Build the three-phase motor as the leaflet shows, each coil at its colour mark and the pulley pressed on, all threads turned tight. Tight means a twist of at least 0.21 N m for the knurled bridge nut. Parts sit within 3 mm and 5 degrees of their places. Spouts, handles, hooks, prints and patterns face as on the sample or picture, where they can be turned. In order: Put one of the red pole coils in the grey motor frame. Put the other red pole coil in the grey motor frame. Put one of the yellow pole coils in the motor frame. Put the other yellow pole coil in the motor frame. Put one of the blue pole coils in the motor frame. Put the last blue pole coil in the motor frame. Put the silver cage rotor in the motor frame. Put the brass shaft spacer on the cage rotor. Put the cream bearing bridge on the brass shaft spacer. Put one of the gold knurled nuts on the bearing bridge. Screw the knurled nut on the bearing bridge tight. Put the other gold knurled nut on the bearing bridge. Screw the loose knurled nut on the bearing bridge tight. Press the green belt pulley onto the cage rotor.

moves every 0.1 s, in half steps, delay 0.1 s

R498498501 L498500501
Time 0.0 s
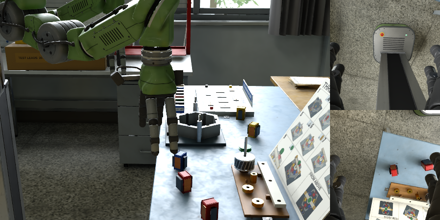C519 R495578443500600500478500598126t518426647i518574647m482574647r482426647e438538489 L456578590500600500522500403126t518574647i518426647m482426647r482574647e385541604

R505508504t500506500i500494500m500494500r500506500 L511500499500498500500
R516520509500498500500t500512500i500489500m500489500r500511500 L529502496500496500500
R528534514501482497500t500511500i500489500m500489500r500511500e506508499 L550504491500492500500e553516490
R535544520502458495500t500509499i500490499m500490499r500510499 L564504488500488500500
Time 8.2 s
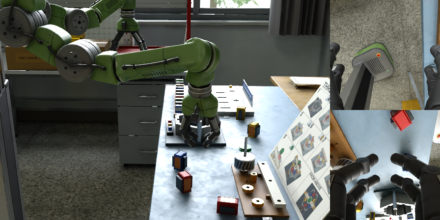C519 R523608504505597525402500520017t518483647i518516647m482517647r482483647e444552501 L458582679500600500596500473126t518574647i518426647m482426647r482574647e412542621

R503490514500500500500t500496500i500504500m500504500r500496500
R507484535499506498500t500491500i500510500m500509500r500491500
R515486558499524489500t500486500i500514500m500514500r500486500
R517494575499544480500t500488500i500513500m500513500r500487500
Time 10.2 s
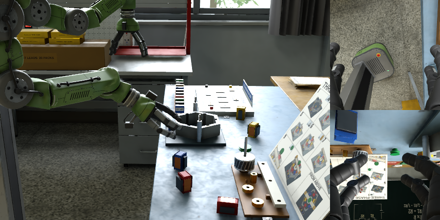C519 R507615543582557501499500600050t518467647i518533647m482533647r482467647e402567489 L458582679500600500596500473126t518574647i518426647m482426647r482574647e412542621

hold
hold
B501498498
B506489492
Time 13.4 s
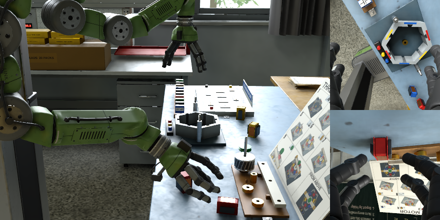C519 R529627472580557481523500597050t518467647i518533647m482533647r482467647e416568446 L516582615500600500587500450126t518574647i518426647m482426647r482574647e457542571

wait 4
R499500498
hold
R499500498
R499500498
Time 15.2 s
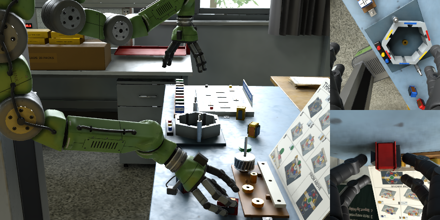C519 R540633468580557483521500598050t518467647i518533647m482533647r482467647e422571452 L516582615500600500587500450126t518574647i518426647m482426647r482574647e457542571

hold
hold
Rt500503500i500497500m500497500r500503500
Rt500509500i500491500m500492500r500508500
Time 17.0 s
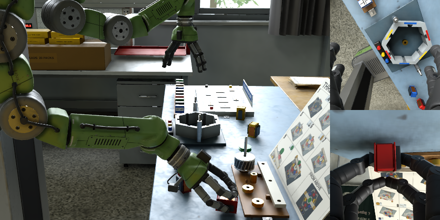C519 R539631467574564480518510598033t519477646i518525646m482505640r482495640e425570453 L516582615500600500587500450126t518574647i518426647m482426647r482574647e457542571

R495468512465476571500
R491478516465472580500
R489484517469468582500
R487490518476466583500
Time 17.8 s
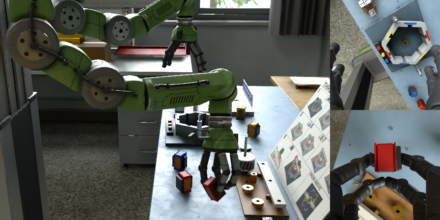C519 R533627473488592462443525578033t518477646i518526646m482505640r482495640e472554471 L516582615500600500587500450126t518574647i518426647m482426647r482574647e457542571

R488504511499482553500
R490504510502486538500
R489508506502492521500
R494508501
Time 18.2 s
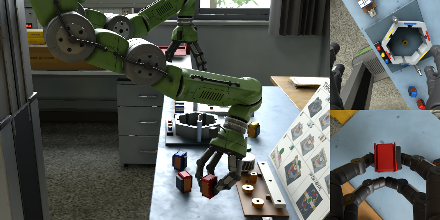C519 R530629476462582458428502569033t518477646i518526646m482505640r482495640e488546477 L516582616500600500587500450126t518574647i518426647m482426647r482574647e457542571

R496506500501500502500
R497500499
hold
hold
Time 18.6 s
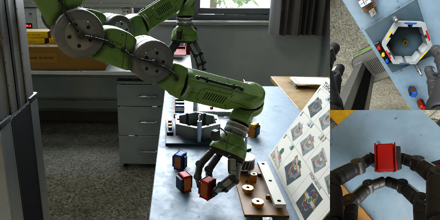C519 R530630476460582458428500569033t518477646i518526646m482505640r482495640e489546478 L516582615500600500587500450126t518574647i518426647m482426647r482574647e457542571

R499498498
R499500498
R501504497
R501506497502500499500
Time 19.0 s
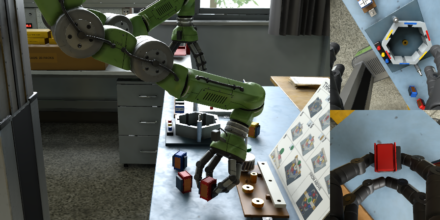C519 R530631476460582458428500569033t518477646i518526646m482505640r482495640e489546478 L516582615500600500587500450126t518574647i518426647m482426647r482574647e457542571

R499506498
R497506499
R499506498
R499506498
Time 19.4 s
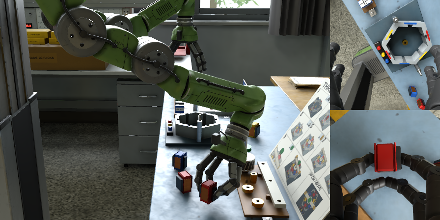C519 R530633476461582459428500569033t518477646i518526646m482505640r482495640e490547478 L516582615500600500587500450126t518574647i518426647m482426647r482574647e457542571

R499506498
R497506499
R497506499
R497506499
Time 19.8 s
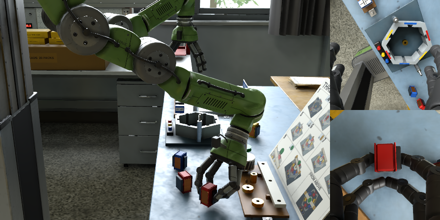C519 R530635476461582459428500569033t518477646i518526646m482505640r482495640e491547478 L516582615500600500587500450126t518574647i518426647m482426647r482574647e457542571

R499504498
R497502499
hold
hold
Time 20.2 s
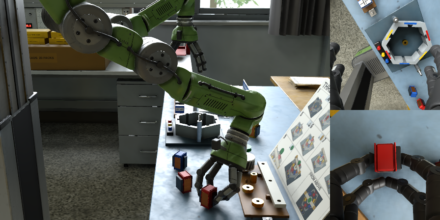C519 R530636476461582459428500569033t518477646i518526646m482505640r482495640e491547478 L516582615500600500587500450126t518574647i518426647m482426647r482574647e457542571

hold
R496498497t500513496i500479494m500492497r500508497
Rt500499500i500499500m500499500r500501500
R499496498i500501500m500501500r500499500
R500494500t500499500i500501500m500501500r500499500
R500492500t500499499i500502499m500502499r500498499
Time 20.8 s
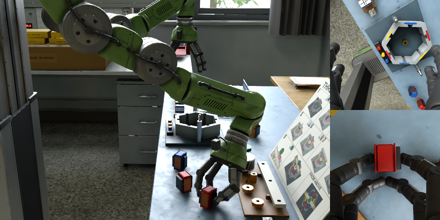C519 R531636476461582459428500569037t518474646i518528647m482507641r482493641e492547478 L516582615500600500587500450126t518574647i518426647m482426647r482574647e457542571

R499490503t500498500i500502500m500502500r500498500
R503482505t500491500i500508500m500516503r500484503
R506472508i500507500m500520505r500480505
R510464510i500503500m500519505r500481505
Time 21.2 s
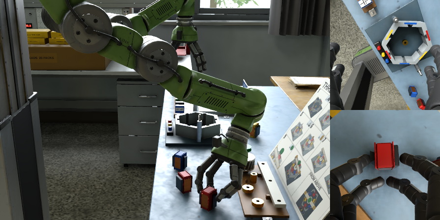C519 R532633477461582459428500569048t518469646i518532647m482515643r482484643e492545479 L516582616500600500587500450126t518574647i518426647m482426647r482574647e457542571

R511460512t500500501i500499500m500512503r500488503
R508466511t500502500m500507501r500493501
R506474508i500499500
R502486504
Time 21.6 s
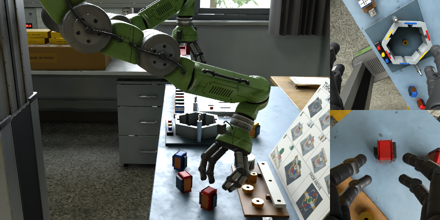C519 R534626480461582459428500569050t518467646i518533647m482531646r482469646e493542480 L516582616500600500587500450126t518574647i518426647m482426647r482574647e457542571

Rm500501500
hold
hold
hold
R494490494510490502500t500502500i500497500m500498500r500502500e483512489
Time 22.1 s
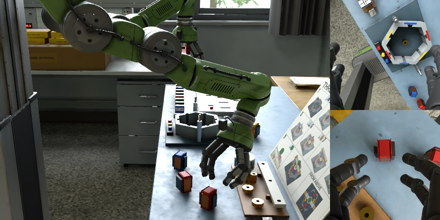C519 R535625481461582459428500569050t518467646i518533647m482532646r482468646e494541480 L516582615500600500587500450126t518574647i518426647m482426647r482574647e457542571

R493484490521478505500i500496499m500496500r500504500
R489484488536462508500t500510498i500484496m500485497r500515497
R487486484550446512500t500503500i500497500m500498500r500502500
R486488482556434511500t500509499i500488498m500488498r500512498
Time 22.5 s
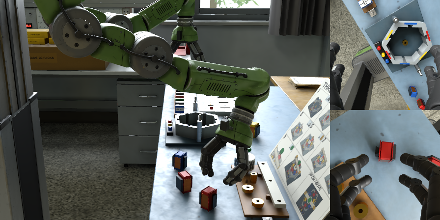C519 R533622479465588468415484550035t518474645i518524645m482524645r482476645e484545474 L516582616500600500587500450126t518574647i518426647m482426647r482574647e457542571

R486490482557428506500t500497502i500505502m500505502r500495502
R486492482557426501500t500497501m500505501r500495501
R489492483555424498500
R487492484551424493500
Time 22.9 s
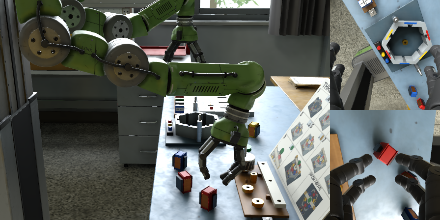C519 R531620476473596492405472489038t518473647i518526646m482527646r482473646e473547465 L516582615500600500587500450126t518574647i518426647m482426647r482574647e457542571

R487494484546430489500
R488494486539442488500i500501500
R489494488528456489500
R493496490519470492500
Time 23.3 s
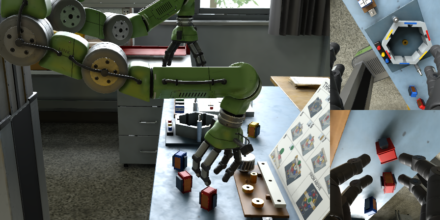C519 R529619474480597512421491439040t518472647i518528647m482529646r482471646e465547460 L516582615500600500587500450126t518574647i518426647m482426647r482574647e457542571

R494498492513480495500
R494496492509486495500
R491496491505492497500
hold
